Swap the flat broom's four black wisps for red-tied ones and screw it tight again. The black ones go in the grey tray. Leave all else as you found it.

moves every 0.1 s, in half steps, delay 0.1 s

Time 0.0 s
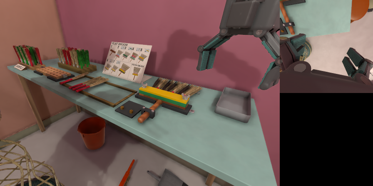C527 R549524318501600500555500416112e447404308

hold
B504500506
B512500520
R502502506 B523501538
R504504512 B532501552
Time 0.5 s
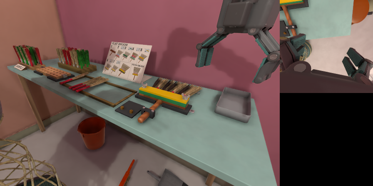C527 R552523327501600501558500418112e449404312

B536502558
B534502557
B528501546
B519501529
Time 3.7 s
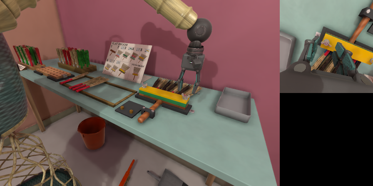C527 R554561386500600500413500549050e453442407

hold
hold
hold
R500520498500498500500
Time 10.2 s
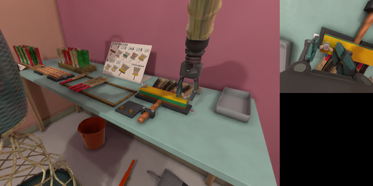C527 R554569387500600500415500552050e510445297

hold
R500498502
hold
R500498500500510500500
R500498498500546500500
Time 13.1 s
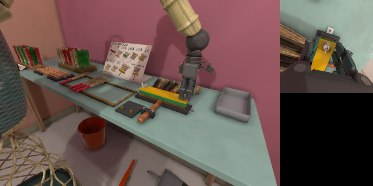C527 R555569386501600500440500420050e470426381

R500500502500612500500
R498500500500612500500
R500500498500612500500
R500500500500610498500e469550562
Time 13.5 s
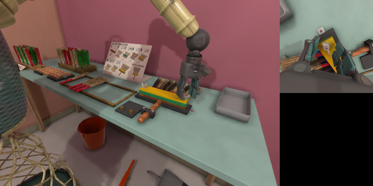C527 R555569386500600500400500491050e463435396

R498500502498608500500
R498500502498574500500
R500500500500530500500
hold
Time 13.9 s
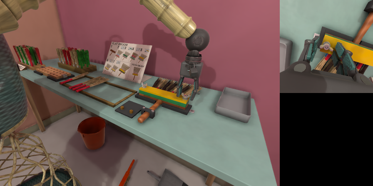C527 R555569387500600500415500552050e457444407

hold
hold
hold
R500500498500500500460
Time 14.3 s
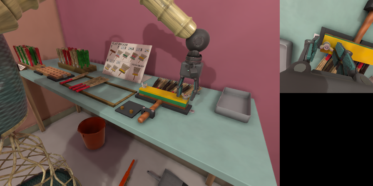C527 R555569387500600500415500553050e457444407

R500500498500500500460
R498498500500500500460
R498498502500500500476
hold
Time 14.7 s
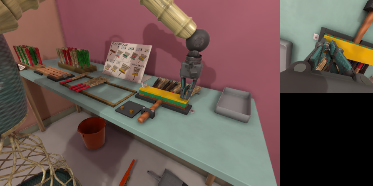C527 R554569387500600500415500553012e457444406

hold
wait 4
R500498500500482498500
R502498500500440498500
R502498498500404500500
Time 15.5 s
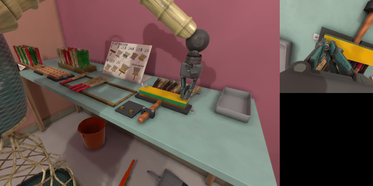C527 R554569387500600500413500549012e458443406

R502498498500390500500e525458450
R502498498500388500500
R502498500500386500500
R502498498500386500500
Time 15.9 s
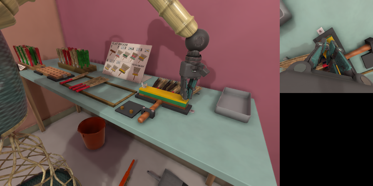C527 R554569387500600500403500475012e462435396

R502498498500388502500
R502498498500388502500e537466429
R502498500500386502500
R502498500500386502500
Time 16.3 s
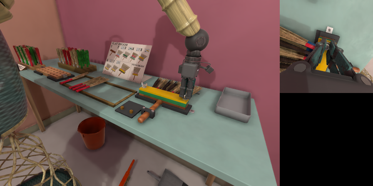C527 R554569387501600499454500411012e469427382

R502498498502388502500
R502498498502388502500
R502498498500386502500
R502498500500386500500e537492423
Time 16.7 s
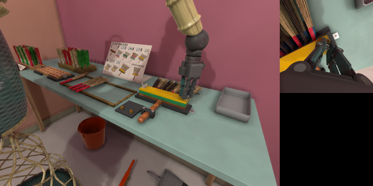C527 R554569387501600499535499406012e477422365

R502498500502386502500
R502498500502388502500
R502498498502388502500
R502498500502386500500
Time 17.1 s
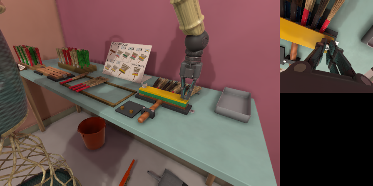C527 R554569387501600499593499463012e485421349

R502498500500386500500e539512421
R502498500500388502500
R502498500500388502500
R502498500502386502500
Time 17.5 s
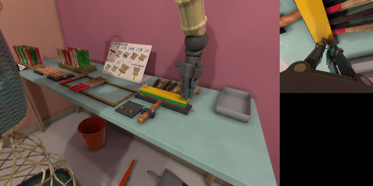C527 R554569387501600499590499545012e493423333

R502498500502386502500
R502498500502388502500
R502498500502388502500
R502498500502386502500
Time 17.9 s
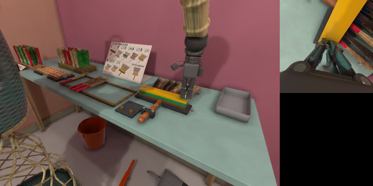C527 R554569387501600500527500596012e501430316

R502498500500386500500
R502498500500388500500
R502498500500388502500
R502498500500404502500
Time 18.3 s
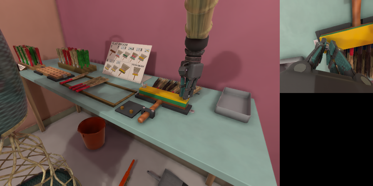C527 R554569387501600500446500584012e507439302

R502498500502446500500
hold
R502498500500498500500
hold
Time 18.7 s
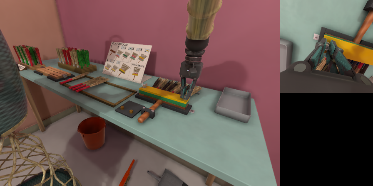C527 R554569387500600500415500553012e510445297

hold
R500500500500500500500
hold
hold
hold
R500500500500500500500
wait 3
R500500500500500500538
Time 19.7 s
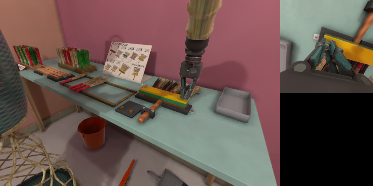C527 R554569387500600500415500552012e510445297

hold
hold
hold
hold
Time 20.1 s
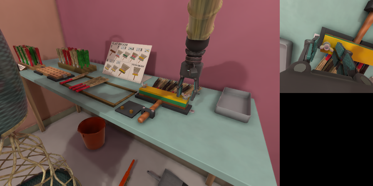C527 R555569387500600500415500552050e510445297

hold
R498498500500506500500
R498498500500542500500
R500498500500582500500
R500498502500604498500
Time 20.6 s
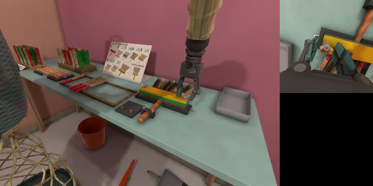C527 R555569387500600501422500563050e509444298

R498498502500610498500
R498498500500612500500
R500498498500614500500
R500498500500612500500
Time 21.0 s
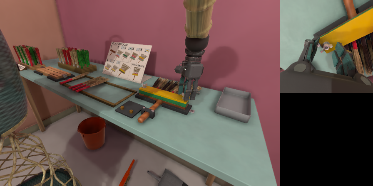C527 R555569387501600501491499600050e504434309

R498498502500612500500
R498498500500612500500
R498498500498612500500
R498500500498612500500
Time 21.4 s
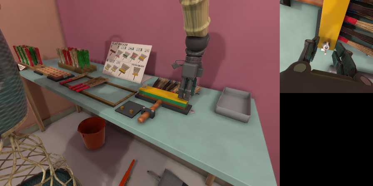C527 R555569387501600501568499573050e497426324

R500500502500612498500
R500498500500610498500
R498498500500610500500
R498500500500612500500
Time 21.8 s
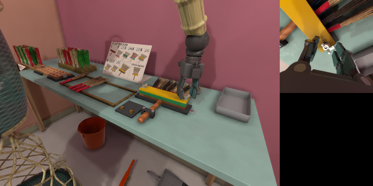C527 R555569387501600500600499498050e489421341

R500500500500612500500
R500498502500612500500
R498498500498610500500
R498500500498610500500
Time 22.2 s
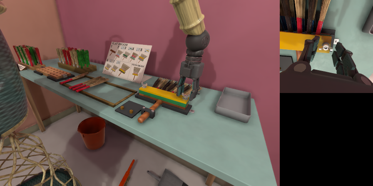C527 R555569387501600500565500424050e481421357

R498500502500612498500
R498500500500612498500
R498498500500612500500
R500498500500610500500
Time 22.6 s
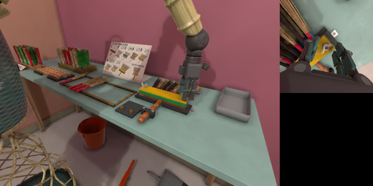C527 R555569386501600500488500401050e473424373

R500500500500610500500e463534577
R498500500500612500500
R498500502500612500500
R500500500500612498500
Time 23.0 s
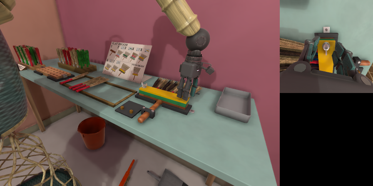C527 R555569386500600500418500443050e466430389

R500500498500612498500
R500500500500612500500
R498500500500608500500e473550554
R498500500500574500500
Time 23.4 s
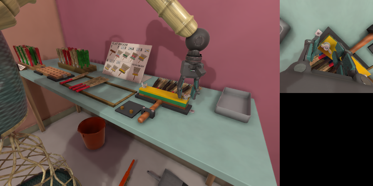C527 R555569386501600500403500522050e460439401

R498500500500530500500
hold
hold
R500500502500498500460
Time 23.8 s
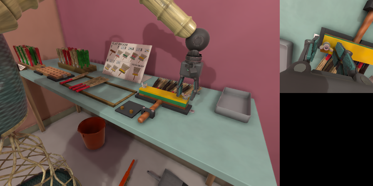C527 R554569386501600500415500553050e457444406

R500500502500500500460
R498500500500500500460
R498500500500500500468
R500498500
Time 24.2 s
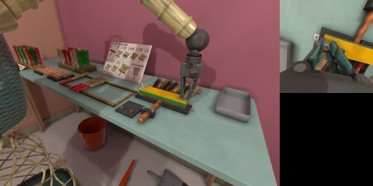C527 R554569387500600500415500553013e457443406

hold
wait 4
R500498500498496500500
R500498498498462500500
R500498498500418500500
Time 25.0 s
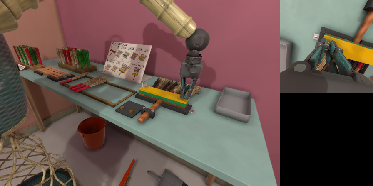C527 R554569387500600500415500552012e457443406

R500498498500394500500e525458452
R500498498500388500500
R500498498500386500500
R500498498500386502500
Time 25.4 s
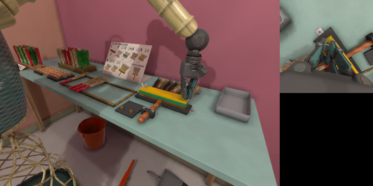C527 R554569387501600500401501485012e462435397

R500498498500388502500e533464436
R500498498500388502500
R500498498500386502500
R500498498500386502500
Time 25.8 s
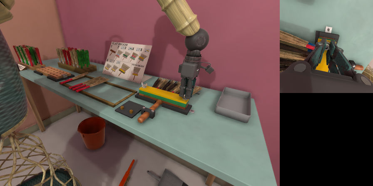C527 R554569387501600499446500416012e469427383

R502498498500388502500
R502500498500388502500
R502500500500388502500
R502500500500388502500
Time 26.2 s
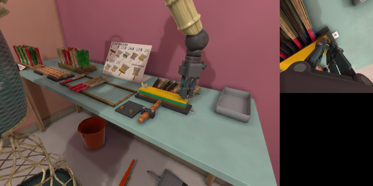C527 R554569387501600499527499404012e477422366

R500500500500386502500e537494425
R500500500500386502500
R500500500500388502500
R500500500500388502500
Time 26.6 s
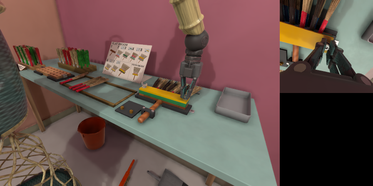C527 R554569387501600499590499456012e484421350

R500500500502388502500
R500500500502388502500
R500500500500388502500
R500500500500388502500
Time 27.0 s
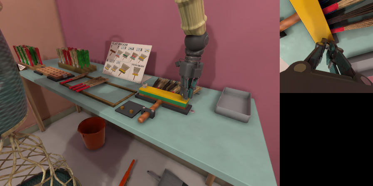C527 R554569387502600500593499538012e492423333

R500500500500388502500
R500500500500388502500
R500500500500388502500
R500500500500386502500
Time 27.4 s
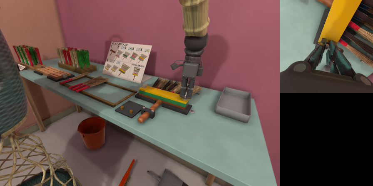C527 R554569387502600500534499594012e500429317

R500500500500386502500
R500500500500388502500
R500500500500388502500
R500500500500390502500
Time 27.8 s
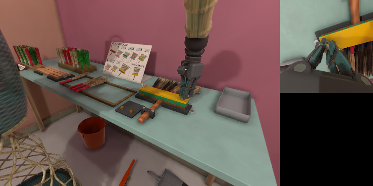C527 R554569387501600501452500588012e507439303

R500500500498426502500
R500500500498470502500
hold
hold
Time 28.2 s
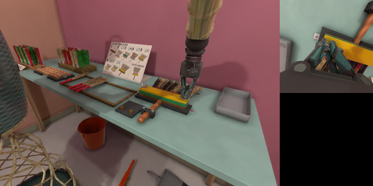C527 R554569387500600500413500550012e510445296

R498500500500502500538
hold
hold
hold
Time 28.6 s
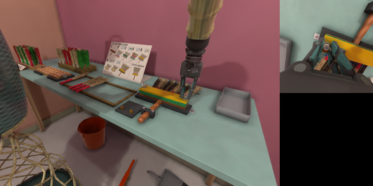C527 R555569387500600500413500550033e510445296

R498498500
hold
R500500500500504500500
R498500500500536500500
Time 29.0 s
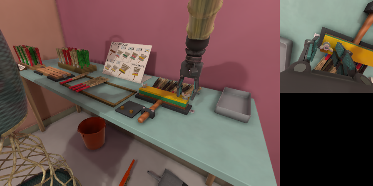C527 R555569387500600500414500550050e510445296

R498500500500576500500
R498496502500598498500
R498498502500604498500
R498498502500606500500
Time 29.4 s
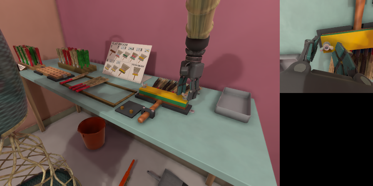C527 R555569387501600501454500589050e507440302

R500498500500606500500
R500498500500604500500
R498498502500602500500
R498498502500570498500
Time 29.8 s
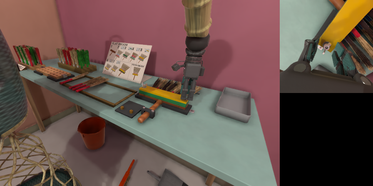C527 R555569387500600501530499595050e501431314

R498498500500528498500
hold
R500500500
hold
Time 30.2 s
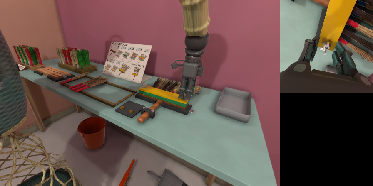C527 R555569386501600501550499586050e498427320

hold
hold
R498498500
hold
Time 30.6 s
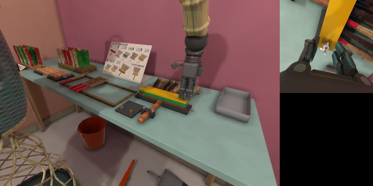C527 R555569387501600501550499587050e498427320

hold
R498498502498500500460
R498500502500500500460
R498500502500500500460
R498498500500500500471
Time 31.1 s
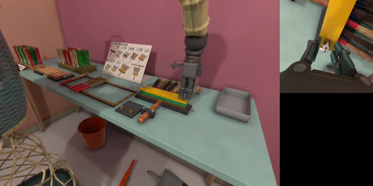C527 R554569387501600500550499587029e498427321

hold
hold
R500500500500494500500
R500500500500478500500
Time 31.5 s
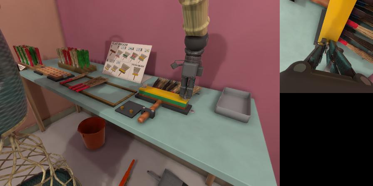C527 R554568387501600500550499587012e498427321

R500498500500464500500
R500496500500458500500
R500494500500464500500
R498496502500480500500
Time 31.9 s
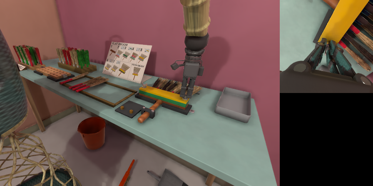C527 R554568387501600500529499596012e500429316

hold
hold
R500496500
R498490500
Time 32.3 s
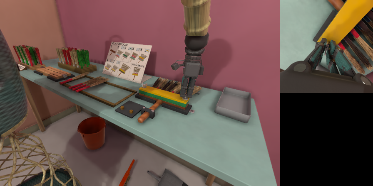C527 R554568387501600500520500598012e501430315

R496484500500504500500
R490480500500508502500
R470480498500522502500
R448486497500542500500
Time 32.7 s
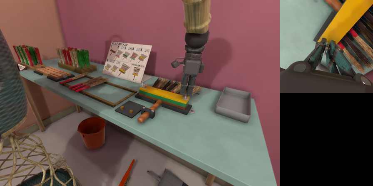C527 R553565387500600500523500597012e500429314

R424496497498562498500
R406502497498574500500
R398504495500580500500
R396504493500584500500
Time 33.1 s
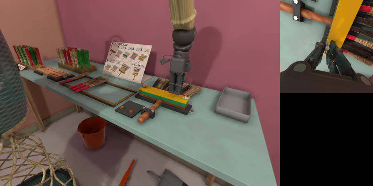C527 R538564386501600500561499579012e489417323

R396506493500584502500
R398506495500584502500
R400508493500584500500
R404514493498584500500
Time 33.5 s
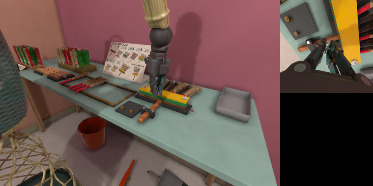C527 R516566385501600501596499528012e472406339

R422530495500582502500
R446546499500578502500
R472560498500566502500
R490560498500548500500
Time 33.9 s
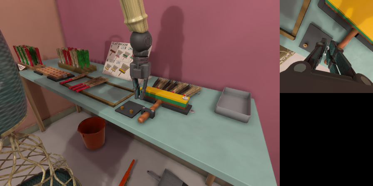C527 R500572384501600500595499468012e461405355

R498544500500526500500
R500522500500510500500
R498508500
hold
